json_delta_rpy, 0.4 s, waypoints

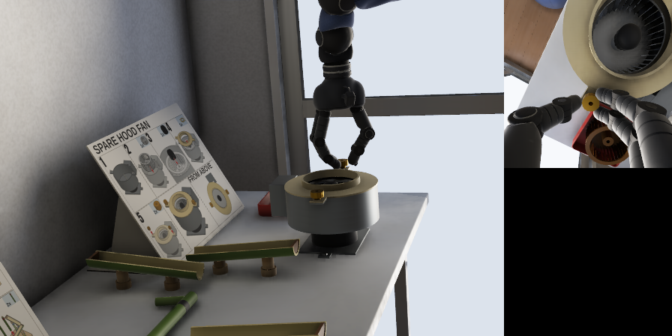R 744 -390 952, -1 0 -100, 80 61 -1, 18, tips 0 -21 176, 15 20 178, -15 20 177. Base. Camera 38 1237 1412, 48 -84 -26, -87 -48 -9

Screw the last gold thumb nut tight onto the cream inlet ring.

{"arm": {"position": {"x": 1.5, "y": -1.3, "z": 0.4}, "rotation": {"roll": 0.2, "pitch": 0.1, "yaw": 44.5}, "grip": 0.22, "thumb": {"thumb_x": 0.0, "thumb_y": -6.6, "thumb_z": 0.0}, "index": {"index_x": 0.0, "index_y": 7.0, "index_z": 0.0}, "middle": {"middle_x": 0.0, "middle_y": 8.0, "middle_z": 0.0}}, "base": {"forward": 0.0, "left": 0.1, "turn_left": 0.0}}
